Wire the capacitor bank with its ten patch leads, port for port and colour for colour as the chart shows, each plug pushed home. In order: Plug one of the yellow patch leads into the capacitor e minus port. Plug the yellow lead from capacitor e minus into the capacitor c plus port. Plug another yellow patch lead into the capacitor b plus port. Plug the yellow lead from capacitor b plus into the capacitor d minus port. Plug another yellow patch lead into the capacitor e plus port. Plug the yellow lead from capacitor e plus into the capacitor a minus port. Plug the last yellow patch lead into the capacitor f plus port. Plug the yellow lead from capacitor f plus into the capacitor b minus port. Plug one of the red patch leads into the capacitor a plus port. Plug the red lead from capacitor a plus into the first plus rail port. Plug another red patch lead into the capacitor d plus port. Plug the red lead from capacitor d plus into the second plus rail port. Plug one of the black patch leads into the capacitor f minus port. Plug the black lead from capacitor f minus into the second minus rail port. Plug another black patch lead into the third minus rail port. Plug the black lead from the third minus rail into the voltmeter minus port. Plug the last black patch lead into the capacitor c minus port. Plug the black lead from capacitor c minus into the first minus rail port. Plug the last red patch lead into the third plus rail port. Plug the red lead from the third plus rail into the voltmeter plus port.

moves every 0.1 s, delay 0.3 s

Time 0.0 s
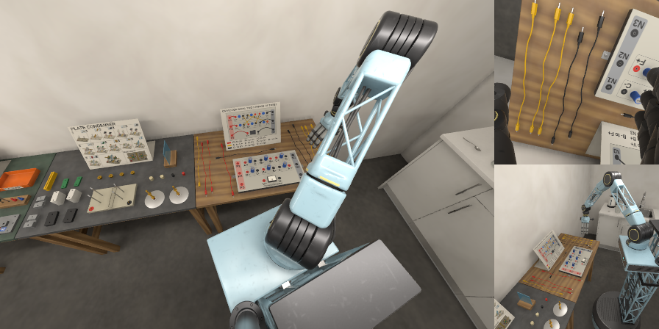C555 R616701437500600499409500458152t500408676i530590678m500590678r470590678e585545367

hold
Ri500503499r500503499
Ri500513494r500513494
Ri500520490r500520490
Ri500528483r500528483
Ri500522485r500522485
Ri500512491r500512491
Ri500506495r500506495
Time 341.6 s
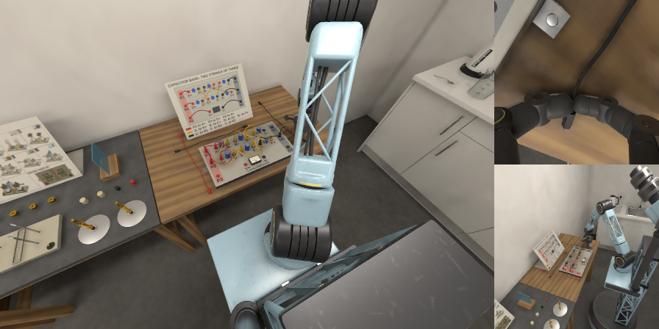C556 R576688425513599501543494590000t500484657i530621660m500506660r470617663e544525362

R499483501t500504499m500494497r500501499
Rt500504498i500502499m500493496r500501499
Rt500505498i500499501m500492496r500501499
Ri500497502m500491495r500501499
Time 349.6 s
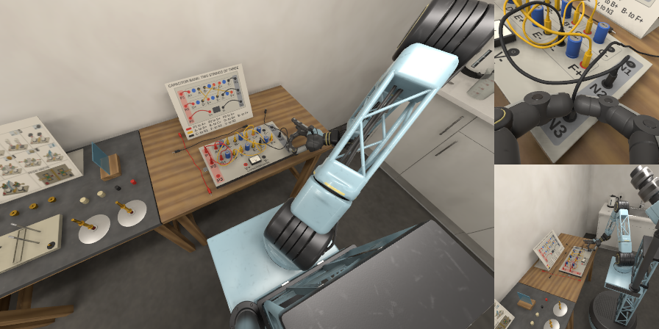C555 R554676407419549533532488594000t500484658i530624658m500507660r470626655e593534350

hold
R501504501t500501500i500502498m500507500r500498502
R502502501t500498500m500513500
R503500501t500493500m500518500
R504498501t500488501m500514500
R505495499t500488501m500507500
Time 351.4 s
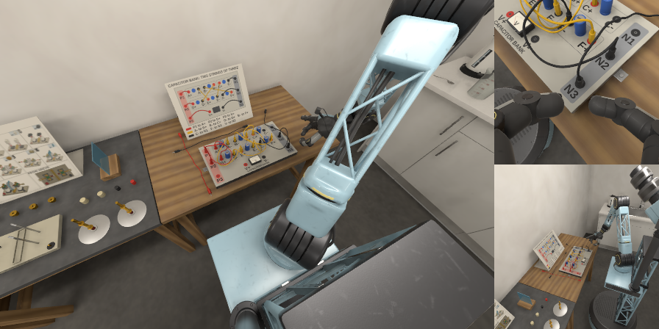C555 R567662402436576511531514594026t500474657i530623658m500523660r470625657e570516341

R505471500479490483500
R504467500485492487500
R502463499494495491500
R499463502501495494500
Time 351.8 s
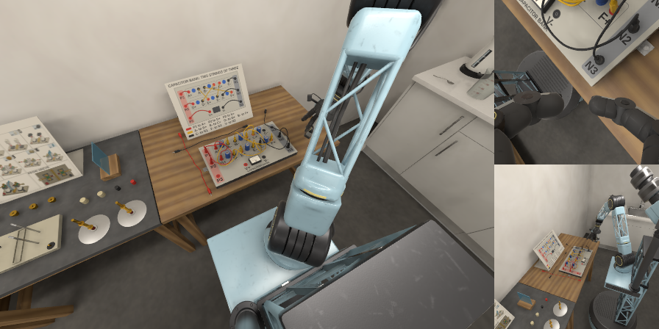C555 R570652401458587476529538588026t500474657i530623658m500523660r470624657e554514344

R495468505506492496500
R490478511507487496500
R485489517508481495500
R481496523510475494500
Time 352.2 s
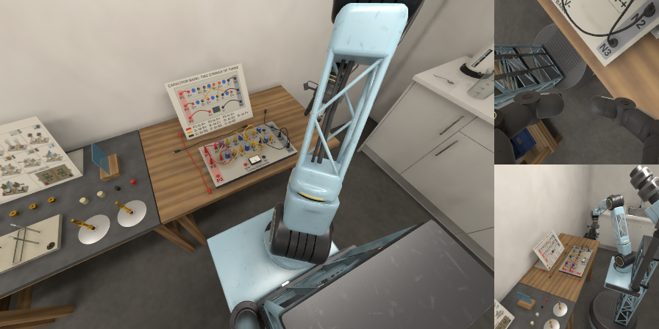C555 R571636401474590465527542587026t500474657i530623658m500523660r470624657e545508338

R478499529512469493500
R476499532514466493500
R476500535514465494500
R477501537514465494500
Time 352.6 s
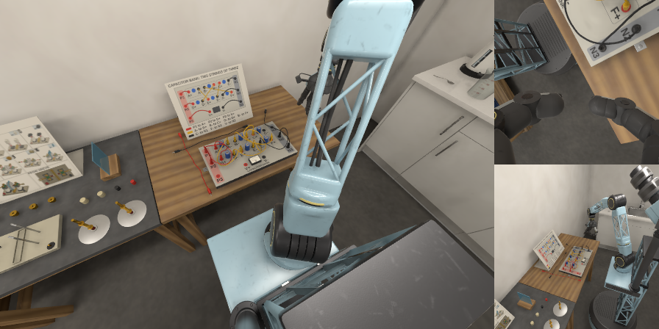C556 R565632409490595472502529596026t500474658i530623658m500523660r470624657e540506334

R478502539514466495500
R479504540515466497500
R480506540514465498500
R481509541514465498500
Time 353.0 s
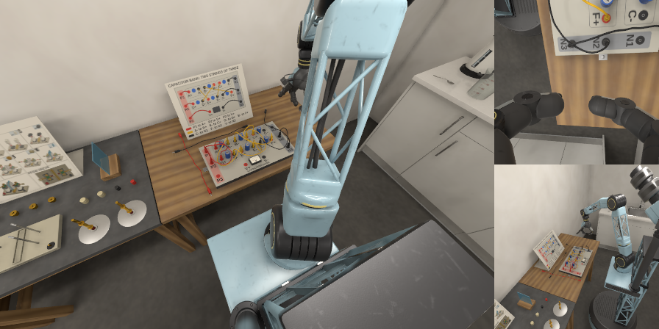C555 R556632424509599490456512589026t500474658i530623658m500523660r470624657e535505332

R480512542513466499500
R481516542512466500500
R481521542511465502500
R481527542509465502500
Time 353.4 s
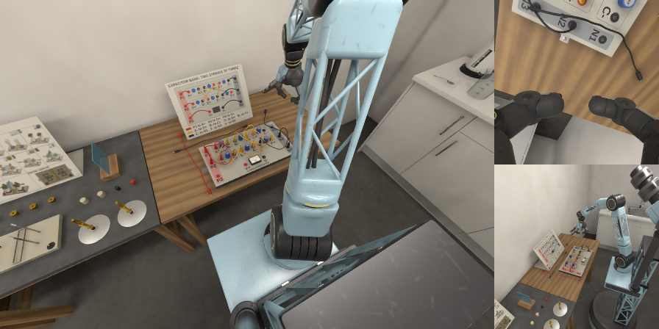C555 R548635442510598514418500558026t500474658i530623658m500523660r470624657e536506335

R481533541508465503500
R480539538506465503500
R481542534504467503500
R481543530502470502500e534540542
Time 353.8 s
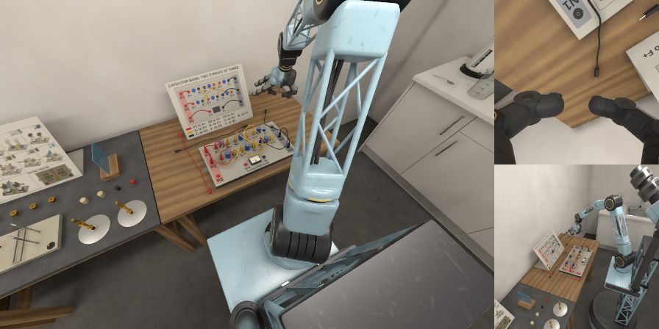C555 R539644460498596528401495511026t500474658i530623658m500523660r470624657e545514347

R482543526501473502500e526542540
R483542521500476501500
R487533514500482501500
R491522509500488501500
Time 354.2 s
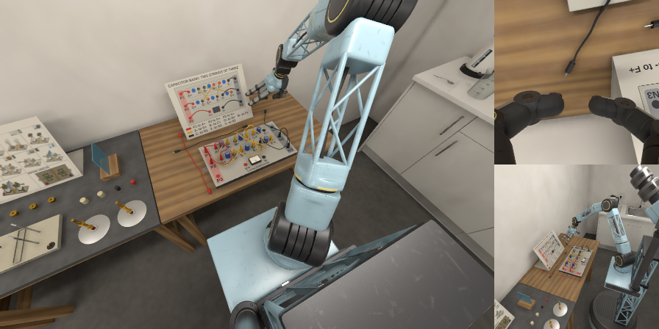C555 R531659472484595528405492470026t500474658i530623658m500523660r470624657e556525360

R496511504500494501500
hold
R500501500500500500500
hold
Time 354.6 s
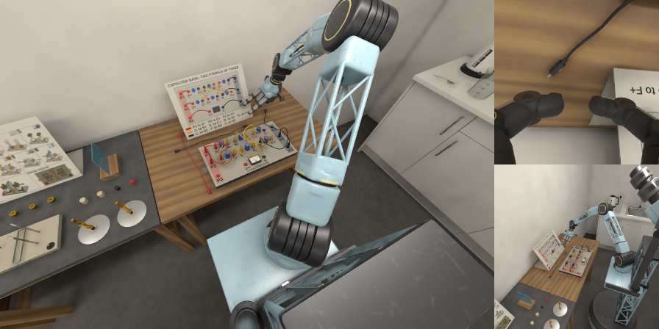C556 R525672479476595521417491445026t500474658i530623658m500523660r470624657e562539372

Rt500499500m500501500
R502506498499500499500
R504512496498500498500
R505523494497500497500
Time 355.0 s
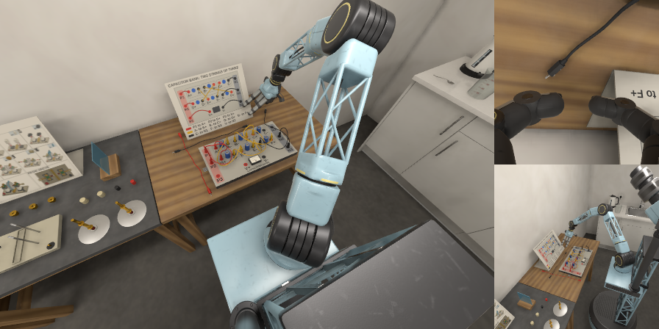C555 R525674479475595520418491443026t500474658i530623658m500523660r470624657e563541373

R507531493497500496500
R505532495498500497500
R502527498
R500519499
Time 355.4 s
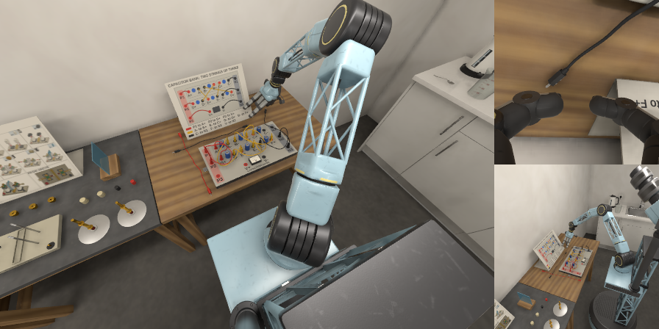C555 R526679478478596518418491443028t500473658i530623658m500524660r470624657e562542375

R500513499
R500506500
R500504499499500500500t500500501
hold
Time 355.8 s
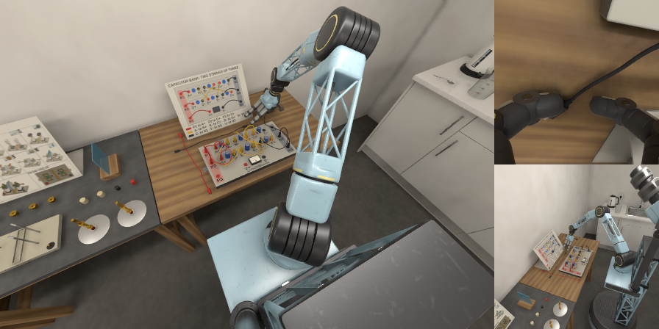C556 R528691476480597516418492444027t500474657i530623658m500524660r470624657e561548379

Rt500499502
hold
R499505499t500499503
R499506499
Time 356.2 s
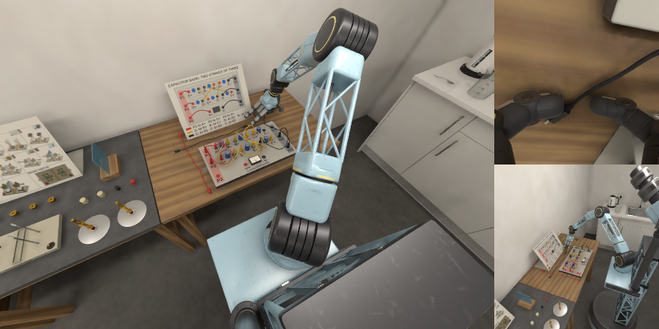C555 R528691477480597516418493443027t500474656i530623658m500524660r470624657e561548380

hold
R499507498t500498504
hold
Rt500497504
Rt500499503i500502498m500499500
Rt500503501m500496500
Rm500495500
Ri500502498
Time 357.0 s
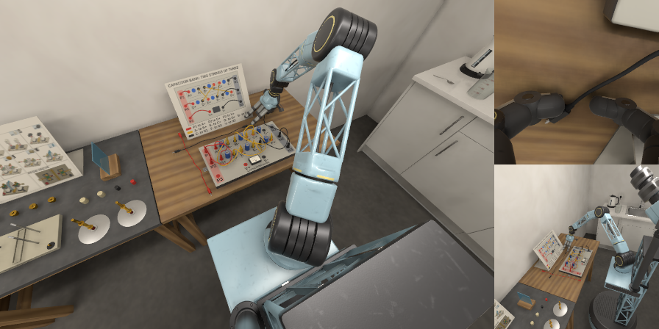C555 R528691477481597517418494443026t500475657i530623658m500524660r470624657e560548380

Rm500495500
R498506498t500502502m500495500
hold
Rt500502502m500495500
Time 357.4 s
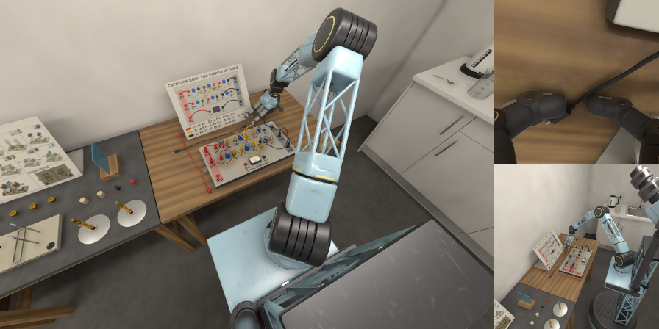C555 R528691477481597516418494443019t500477656i530622659m500520660r470624657e560548380

Rt500503502m500495501
hold
Rt500503502m500495500
Rt500503501m500495500
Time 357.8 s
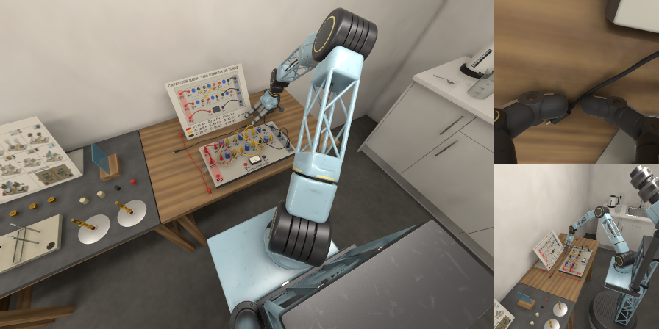C555 R528691477481597516418493443012t500479656i530622660m500514660r470624657e560548380

Rt500503501m500495500
Rt500503501m500495500
Rt500503502m500495501
Rt500503502
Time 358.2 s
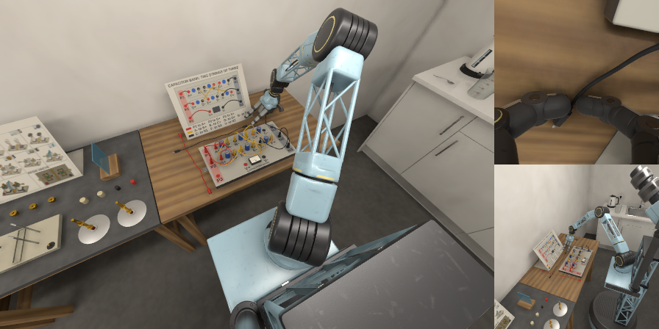C555 R528691477481597516418493443004t500482656i530622660m500509660r470624657e560548380

Rt500504501m500497500
Rt500504501
Rt500502500m500495498
Rt500507496i500499500m500486491r500497503
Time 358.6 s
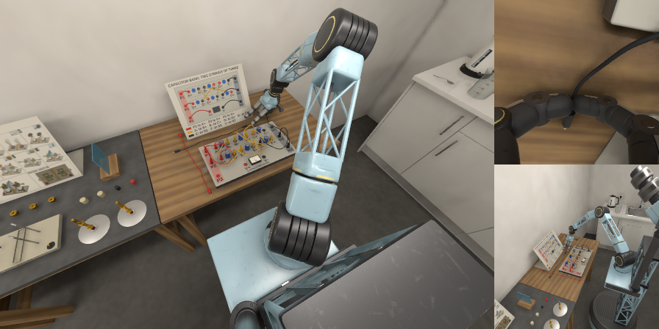C555 R528691477481597516418493444000t500484657i530622660m500505660r470624657e560548380

Rt500512493i500496504m500478485r500493506
Rt500514492i500493506m500476482r500491508
R499505499i500492506m500476483r500492506
R499500499i500491506r500492506
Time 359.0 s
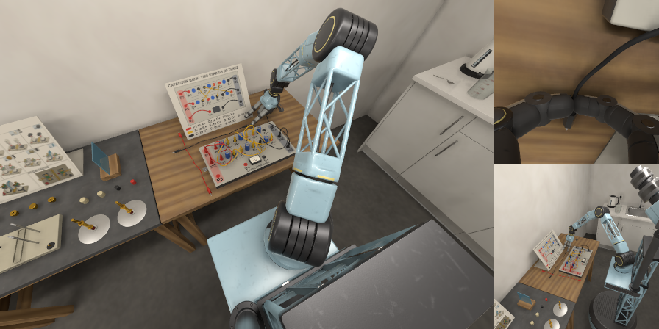C555 R528691477481597516418493444000t500485656i530620662m500505660r470623659e560548380

R499493499i500492506r500493505
R501480499t500515491i500492506m500476482
R502469498i500492505r500499501
R502469497t500513493i500495503m500479486r500500499
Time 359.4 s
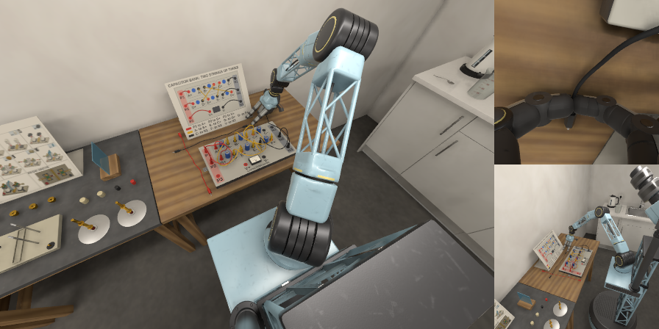C555 R528690476480597515418492444000t500485657i530613667m500504660r470609669e561548379

R502477498t500509495i500496502m500484490r500499500
R501488499t500507497i500495503m500487493
Rt500508496i500495503m500487492r500494503
hold
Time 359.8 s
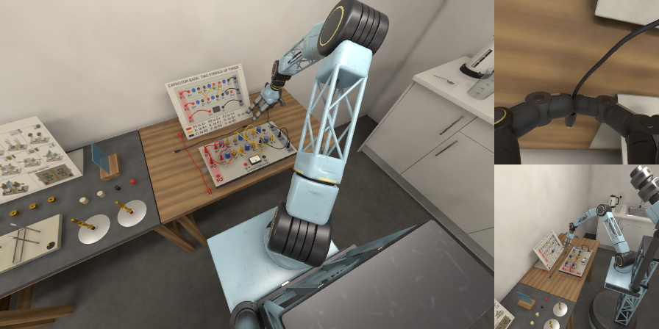C555 R528680476480597516418492444000t500485657i530606671m500504661r470606671e561542375

Rr500494503
Rr500495502
Rr500496502
Rr500496502
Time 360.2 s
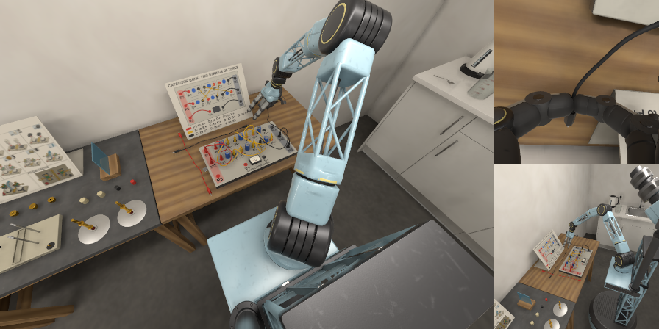C555 R529678475480597516418492444000t500485658i530601674m500504661r470601674e561541374

Rr500497501
hold
hold
hold
hold
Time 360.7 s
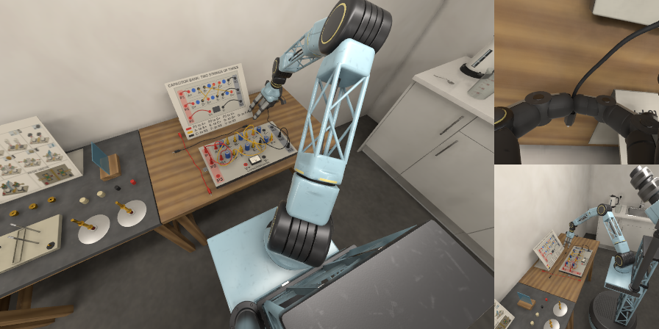C555 R529678475480597516418492444000t500485658i530601674m500504661r470594676e561541374

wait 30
Ri500504497r500504498
Ri500511493r500515492
Ri500514491r500515492
Ri500514490r500515491
Ri500513490r500514490
Ri500511491r500514490
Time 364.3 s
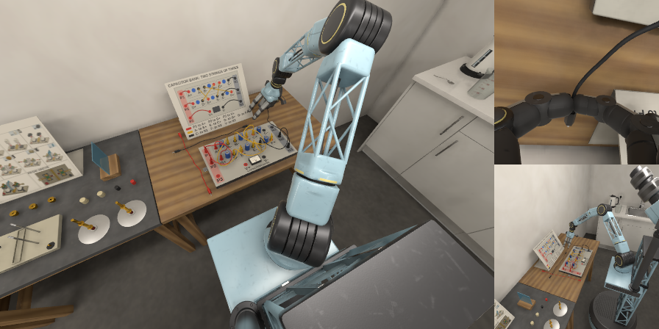C555 R529678475480597516418492444000t500485658i530607670m500504661r470603672e561541374

Ri500509492r500510492
Rr500507494
Rr500504496
hold
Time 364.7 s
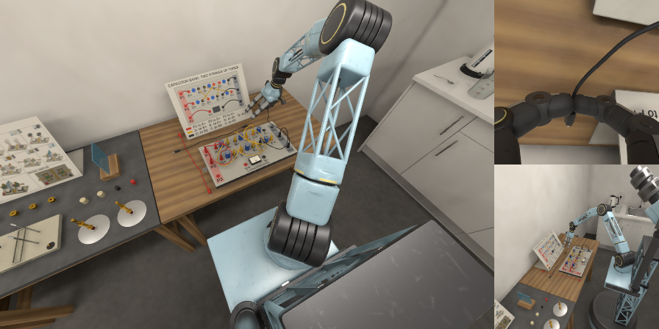C555 R529678475480597516418492444000t500485658i530623659m500504661r470621660e561541374

hold
R500499500
R500493501499500499500
R500484501497499497500
R500471501493498495500
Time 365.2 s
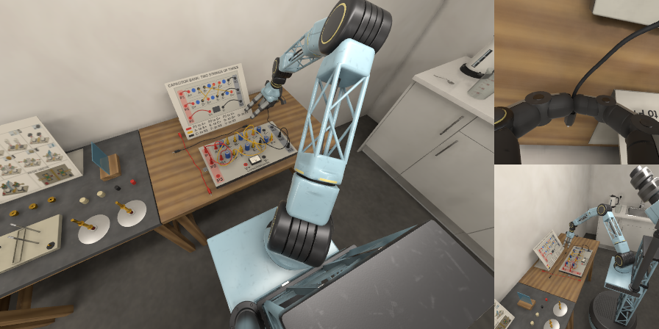C555 R529678475480597516418492444000t500485658i530626655m500504661r470626656e561541374

R500460500491497494500
R498449496488494492500
R497440489487491490500
R494437479487487488500
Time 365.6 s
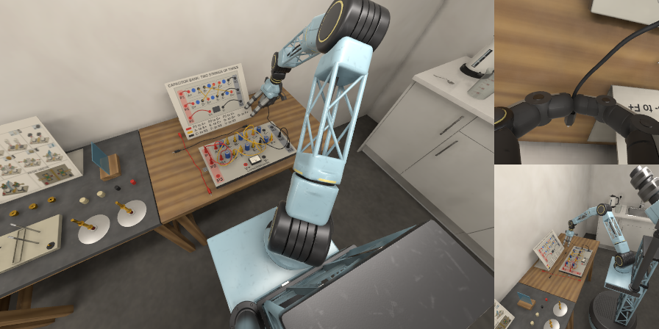C555 R529671476483598511418493443000t500485658i530626655m500504661r470626655e558539373

R494440469487484488500
R492445461488480488500
R491451454489478488500
R490458446491475487500
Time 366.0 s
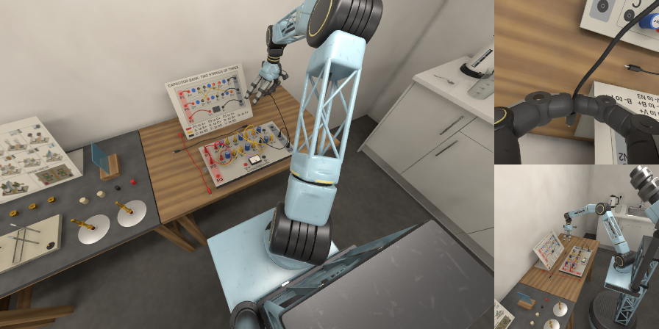C556 R528648471496600494425493434000t500485658i530626655m500504661r470626655e550533370

R489465441492473487500
R488475437493472486500
R489484434494471485500
R488495433495469484500
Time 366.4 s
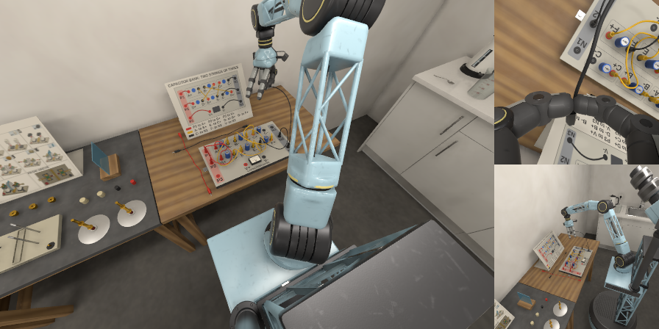C556 R525628452516597482448493415000t500485658i530626655m500504661r470626655e542522358

R489505433497469483500
R491520437499470482500
R493533442500472480500
R495547453502475478500
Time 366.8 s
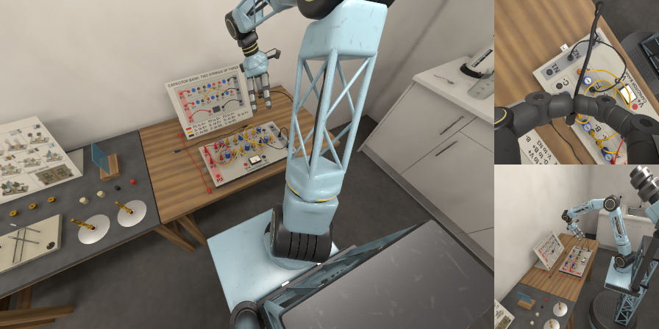C555 R521620423545589491492493401000t500485658i530626655m500504661r470626655e532505333

R497555464504478478500
R499554478505484482500
R501548487505489485500
R502545493505492487500
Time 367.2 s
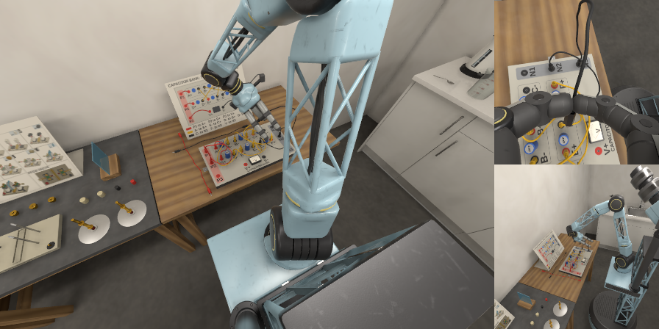C555 R519635401569571515529492404000t500485658i530626655m500504661r470626655e522505331

R502543497505494488500
R503540500505496488500e469542550
R503533501504497490500e474538541
R502524501503498493500e481529528
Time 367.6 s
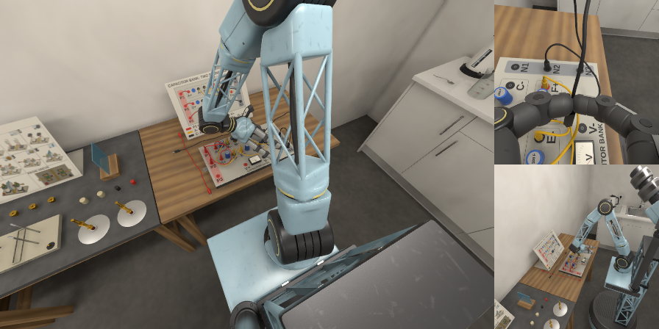C555 R520655396579553531542491410000t500485658i530626655m500504661r470626655e510517350

R501512500e489515514
R501504500501499499500
hold
R500500499
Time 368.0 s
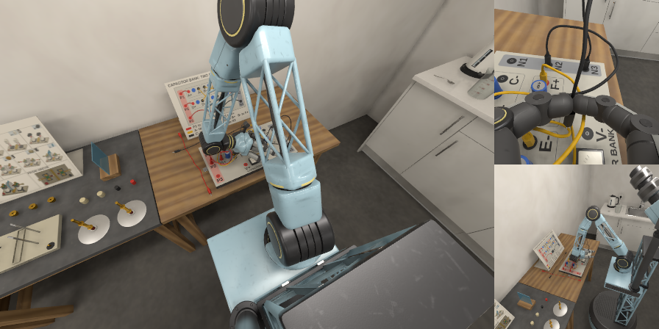C556 R521666397583542536544491411000t500485658i530626655m500504661r470626655e503528361

hold
R500500500
hold
R501499497
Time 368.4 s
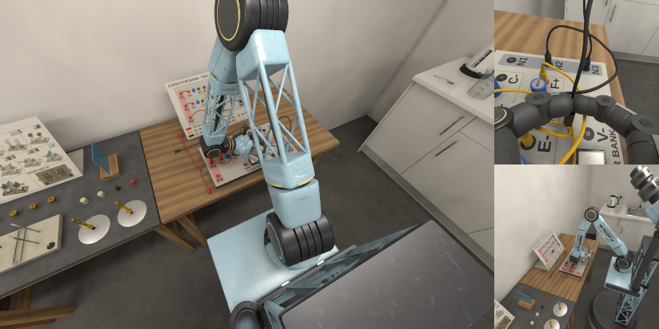C555 R521667397583541538545491411000t500485658i530626655m500504661r470626655e501530363

R503499491
R505499485499500501500
R507500482
R507502484
R506507491
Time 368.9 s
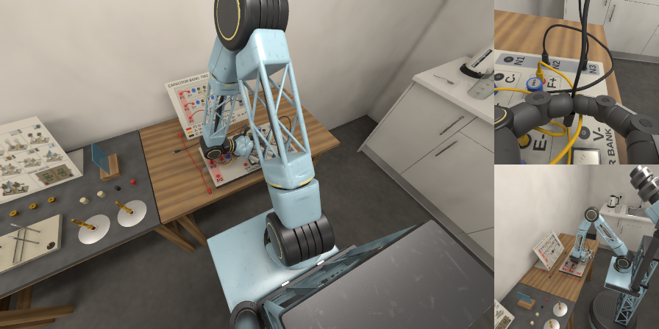C555 R521667395583541538545491411000t500485658i530626655m500504661r470626655e501529362

R504509498
hold
hold
hold
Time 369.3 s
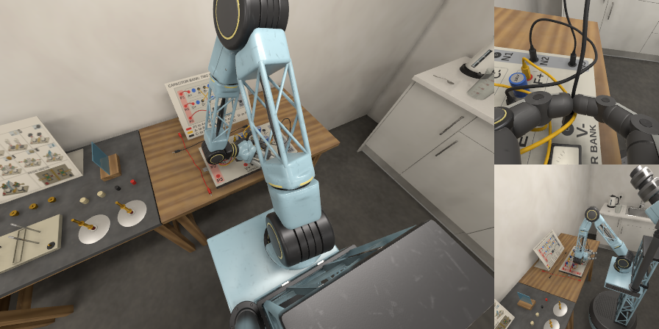C555 R524669389583542537545491411000t500485658i530626655m500504661r470626655e501529362

hold
R501502499
R502503498
R502502499
